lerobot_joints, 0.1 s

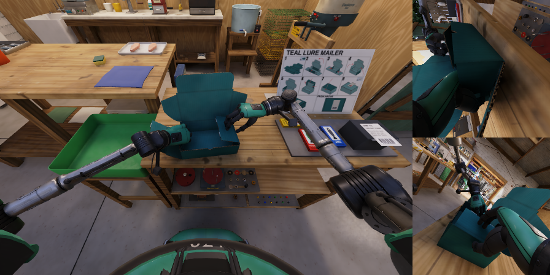R joints 44 30 -30 69 111 -87 -83, 501 -112 85, -7 54 -84, -11 83 55, 41, tips 15 19 124, 24 76 125, 6 74 124, -9 40 66, -21 39 60. L joints 32 50 -55 114 25 -33 -34, 516 106 25, 76 12 -64, -14 99 2, 0, tips 10 -41 122, 20 -53 125, 8 -52 123, -10 -43 56, -22 -42 51. Torso joints 285. Base. Head 0 46. Camera 113 -1 495, 64 0 -77, 0 -100 0
{"right_j1.pos": 44.1, "right_j2.pos": 30.3, "right_j3.pos": -29.9, "right_j4.pos": 69.1, "right_j5.pos": 110.7, "right_j6.pos": -86.7, "right_j7.pos": -82.9, "right_grip.pos": 43, "right_thumb_x.pos": 14.9, "right_thumb_y.pos": 18.5, "right_thumb_z.pos": 124.2, "right_index_x.pos": 23.8, "right_index_y.pos": 76.0, "right_index_z.pos": 125.2, "right_middle_x.pos": 6.0, "right_middle_y.pos": 73.8, "right_middle_z.pos": 124.3, "right_ring_x.pos": -9.5, "right_ring_y.pos": 40.3, "right_ring_z.pos": 65.8, "right_little_x.pos": -21.3, "right_little_y.pos": 39.2, "right_little_z.pos": 59.8, "left_j1.pos": 32.5, "left_j2.pos": 50.3, "left_j3.pos": -54.5, "left_j4.pos": 113.6, "left_j5.pos": 25.4, "left_j6.pos": -33.1, "left_j7.pos": -34.0, "left_grip.pos": 0, "left_thumb_x.pos": 10.0, "left_thumb_y.pos": -40.6, "left_thumb_z.pos": 122.4, "left_index_x.pos": 20.2, "left_index_y.pos": -52.9, "left_index_z.pos": 124.5, "left_middle_x.pos": 8.1, "left_middle_y.pos": -52.2, "left_middle_z.pos": 123.1, "left_ring_x.pos": -10.5, "left_ring_y.pos": -43.1, "left_ring_z.pos": 55.7, "left_little_x.pos": -22.1, "left_little_y.pos": -42.1, "left_little_z.pos": 50.5, "t1.pos": 285.2, "forward.pos": 0.0, "left.pos": 0.0, "turn_left.pos": 0.0, "pan.pos": -0.1, "tilt.pos": 45.7}

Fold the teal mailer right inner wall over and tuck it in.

{"right_j1.pos": 46.5, "right_j2.pos": 31.4, "right_j3.pos": -33.9, "right_j4.pos": 73.2, "right_j5.pos": 103.8, "right_j6.pos": -84.9, "right_j7.pos": -77.5, "right_grip.pos": 44, "right_thumb_x.pos": 15.0, "right_thumb_y.pos": 18.4, "right_thumb_z.pos": 124.2, "right_index_x.pos": 23.8, "right_index_y.pos": 75.5, "right_index_z.pos": 125.2, "right_middle_x.pos": 7.1, "right_middle_y.pos": 76.8, "right_middle_z.pos": 125.4, "right_ring_x.pos": -9.5, "right_ring_y.pos": 40.2, "right_ring_z.pos": 65.8, "right_little_x.pos": -20.7, "right_little_y.pos": 39.3, "right_little_z.pos": 59.1, "left_j1.pos": 32.9, "left_j2.pos": 49.9, "left_j3.pos": -55.4, "left_j4.pos": 112.1, "left_j5.pos": 26.5, "left_j6.pos": -32.8, "left_j7.pos": -34.7, "left_grip.pos": 0, "left_thumb_x.pos": 19.3, "left_thumb_y.pos": -71.3, "left_thumb_z.pos": 107.0, "left_index_x.pos": 19.7, "left_index_y.pos": -38.4, "left_index_z.pos": 117.6, "left_middle_x.pos": 5.5, "left_middle_y.pos": -40.0, "left_middle_z.pos": 116.9, "left_ring_x.pos": -10.6, "left_ring_y.pos": -43.1, "left_ring_z.pos": 55.8, "left_little_x.pos": -21.6, "left_little_y.pos": -42.1, "left_little_z.pos": 50.5, "t1.pos": 284.7, "forward.pos": -0.1, "left.pos": 0.0, "turn_left.pos": 0.0, "pan.pos": -0.1, "tilt.pos": 45.7}
